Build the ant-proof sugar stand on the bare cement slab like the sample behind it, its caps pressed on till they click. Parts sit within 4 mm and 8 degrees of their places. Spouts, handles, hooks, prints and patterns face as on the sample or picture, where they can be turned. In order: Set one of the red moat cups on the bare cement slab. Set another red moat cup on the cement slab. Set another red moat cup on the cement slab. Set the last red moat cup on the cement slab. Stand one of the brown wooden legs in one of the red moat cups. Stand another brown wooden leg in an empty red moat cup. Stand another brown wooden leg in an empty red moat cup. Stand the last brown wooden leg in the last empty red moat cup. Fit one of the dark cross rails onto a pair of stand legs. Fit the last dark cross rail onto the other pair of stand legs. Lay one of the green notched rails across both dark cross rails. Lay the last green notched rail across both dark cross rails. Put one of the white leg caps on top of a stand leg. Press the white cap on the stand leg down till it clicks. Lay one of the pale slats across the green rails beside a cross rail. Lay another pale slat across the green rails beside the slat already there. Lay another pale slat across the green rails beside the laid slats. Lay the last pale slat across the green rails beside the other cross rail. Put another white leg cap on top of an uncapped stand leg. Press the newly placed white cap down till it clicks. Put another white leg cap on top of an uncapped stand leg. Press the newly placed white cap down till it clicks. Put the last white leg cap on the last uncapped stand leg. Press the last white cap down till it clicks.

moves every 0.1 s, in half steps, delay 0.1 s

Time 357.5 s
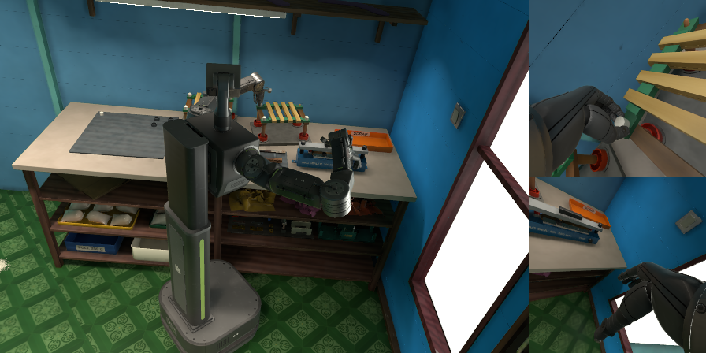C536 R595725581500600500579500561081t513490603i518589604m503590605r489590602l476588586e565693492 L512754774500600500477500403017t513476605i518446606m504446605r490453603l477451592e451715699

Lt500496499i500503499m500501500
L498500498t500501500i500501500m500501500
Li500499500m500499500r500499500l500499500
L498498496t500502500i500498500m500498500r500498500l500498500
L498492498t500502500i500497500m500497500r500497500l500497500
L498484498t500503500i500497500m500497500r500496500l500496500
L498474498t500508500i500492500m500492500r500489500l500491500
L498468498t500511500i500489500m500489500r500485500l500486500
L498462498m500492500
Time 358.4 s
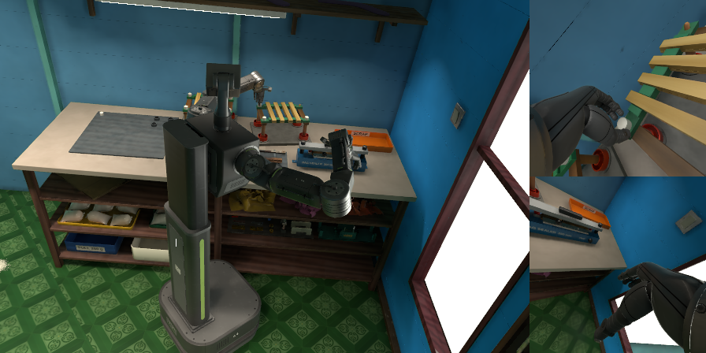C536 R595725581500600500579500561081t513490603i518589604m503590605r489590602l476588586e565693492 L512751774500600500477500403032t512483605i518438606m503437605r489442603l477442592e451714700

L498460498r500490500l500490499
L498470498
hold
hold
hold
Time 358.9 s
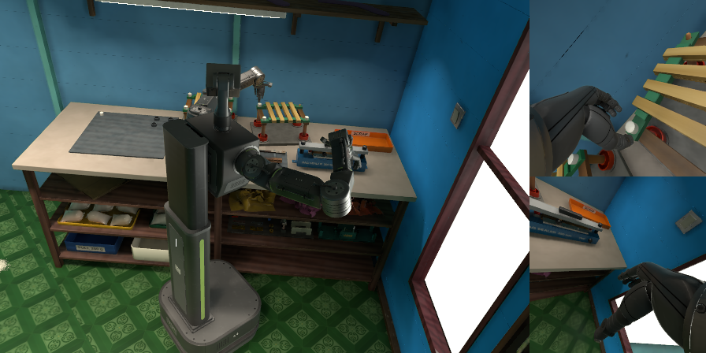C536 R595725581500600500579500561081t513490603i518589604m503590605r489590602l476588586e565693492 L512746774500600500477500403042t512488605i518433606m503433605r489433603l477432591e452712700

hold
B499501500
B494505500
B488510500
B482516500
B476521500
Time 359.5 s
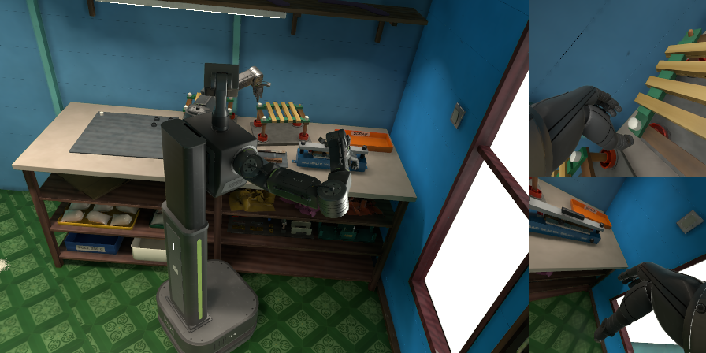C536 R591726581499600500579500561081t513490603i518589604m503590605r489590602l476588586e561693492 L508746774500600500477500403042t512488605i518433606m503433605r489433603l477432591e448712700

B469525500
B464529500
B460534500
B456537500
B453540500
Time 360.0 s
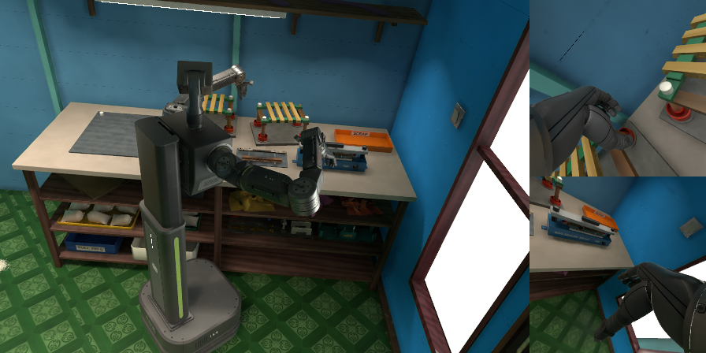C536 R563725582500600500579500561081t513490603i518589604m503590605r489590602l476588586e532693494 L480746775500600500477500403042t512488605i518433606m503433605r489433603l477432591e419712701

B450542500
B448544500
B446545500
B446546499
B446546499
